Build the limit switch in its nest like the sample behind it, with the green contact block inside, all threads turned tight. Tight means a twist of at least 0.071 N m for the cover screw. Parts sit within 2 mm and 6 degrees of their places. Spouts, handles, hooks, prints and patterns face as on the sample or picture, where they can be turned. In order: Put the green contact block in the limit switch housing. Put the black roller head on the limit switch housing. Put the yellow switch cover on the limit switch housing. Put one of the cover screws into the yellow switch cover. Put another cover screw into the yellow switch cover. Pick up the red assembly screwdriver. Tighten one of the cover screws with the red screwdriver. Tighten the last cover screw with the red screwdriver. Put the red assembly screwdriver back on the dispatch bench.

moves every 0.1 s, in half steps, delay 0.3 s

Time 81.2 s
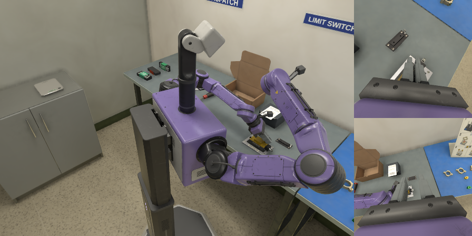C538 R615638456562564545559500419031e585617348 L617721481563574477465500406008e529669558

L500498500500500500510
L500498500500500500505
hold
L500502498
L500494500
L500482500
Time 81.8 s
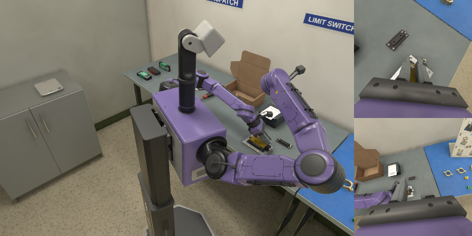C538 R615637456562564545559500419031e585617348 L617721481563574477465500406013e530669557

L500472500
L500470500
L502472498
L510468500500498500500
L529468500500494500520
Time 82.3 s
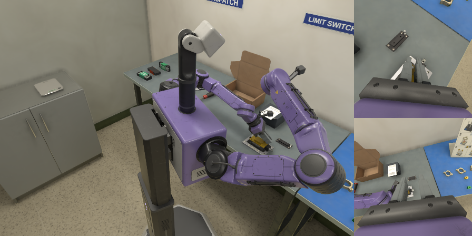C538 R615638456562564545559500419031e585617348 L617719481563574477465500406013e530668558

L553474501500490500500
L578490501500486500500
L598508503500482500500
L602524502500482500500
L598534503500482500500
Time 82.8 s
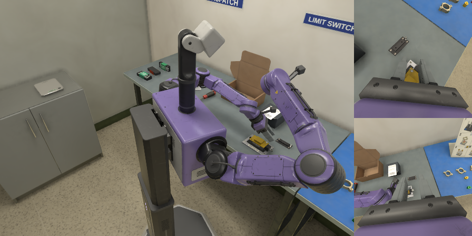C538 R615637456562564545559500419031e585617348 L622713481564574479468500405033e534665555

L579536503500484500500
L557530502500488500500
L534520501
L516512501
L506506501500498498500
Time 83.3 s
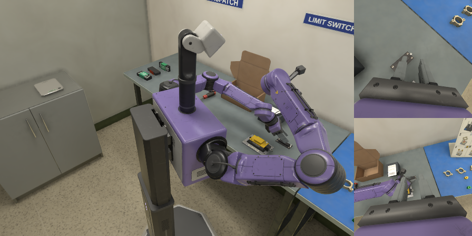C538 R616638456562564545559500419031e585617348 L641718481565575486479500402033e544667544

hold
hold
hold
L506504499
L511510498
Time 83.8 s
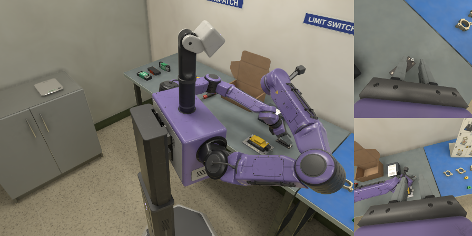C538 R615638456562564545559500419031e585617348 L644720482566574488482500402033e545668543

L519518498
L523524497
L524526495e511524476
L522524495e509520479
L517520496
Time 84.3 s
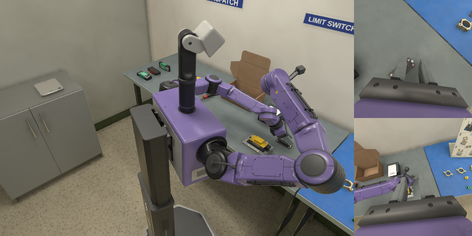C538 R615638456562564545559500419031e585617348 L645722481566574488482500402033e546669542

L513514499
hold
hold
hold
hold
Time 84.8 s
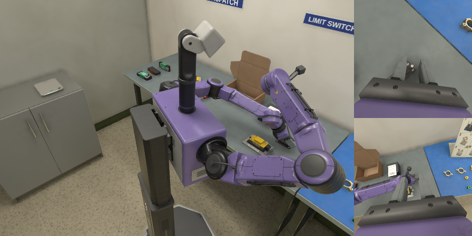C538 R615638456562564545559500419031e585617348 L649726481566574488482500402033e547672538

hold
L500500500
hold
hold
L500500500500500500467
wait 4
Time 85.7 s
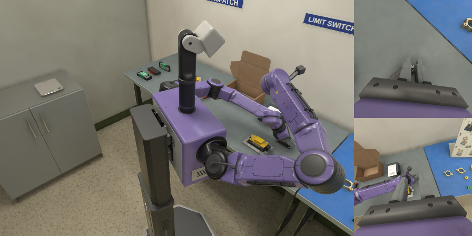C538 R615638456562564545559500419031e585617348 L650727481566574488482500402008e548672537

hold
L500488500
L500476500
L500468500
L498468500
L487464503
L472458506500502500500
L446452511500506500500
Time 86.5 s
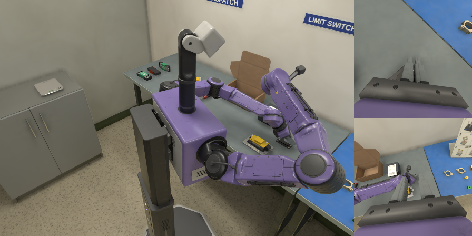C538 R615638456562564545559500419031e585617348 L649723481566574488482500402008e548670538

L423452514500508502500
L402458517500510502500
L389468521500512502500
L382480523500512500500
L378490522502512500500e417494572
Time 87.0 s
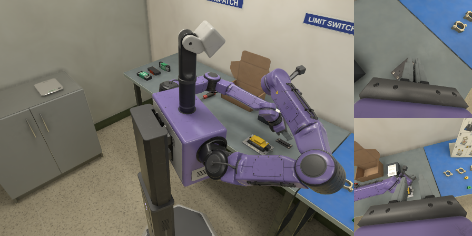C538 R615638456562564545559500419031e585617348 L639714482566574486478500402008e542665547

L378500522502512500500e417500562
L379510521502512502500
L387520520500512502500
L396526518500510502500
L419526515500508502500
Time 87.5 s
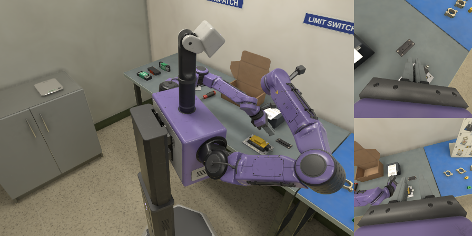C538 R615638456562564545559500419031e585617348 L618711486565574481471501404008e530664558

L441520510500506500500
L466514505
hold
hold
hold
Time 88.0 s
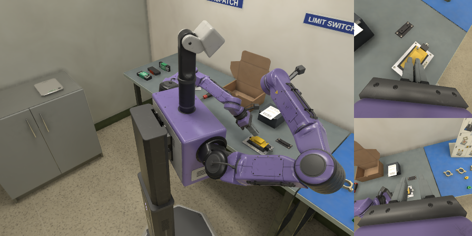C538 R615637456562564545559500419031e585617348 L601715490563574478466501406008e515665566

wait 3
L498506500
L496512499
L494518499
L496520499
L498520500
L500518500
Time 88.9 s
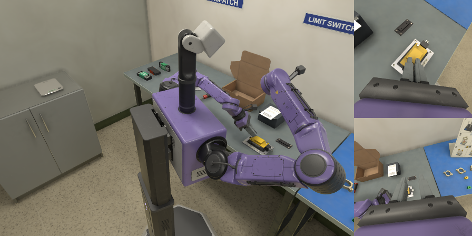C538 R615638456562564545559500419031e585617348 L599717490563574477465501406008e513666567

L500516500
L500512500
hold
hold
hold
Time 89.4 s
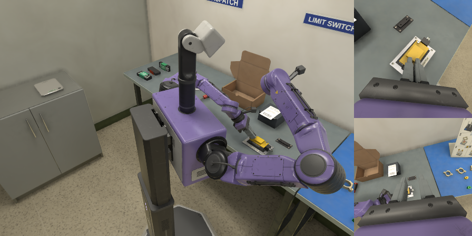C538 R615638456562564545559500419031e585617348 L599720489563574477465501406008e513667567

L500502500
L500496500
hold
L500496502
L500498502
L498502502
L498506500
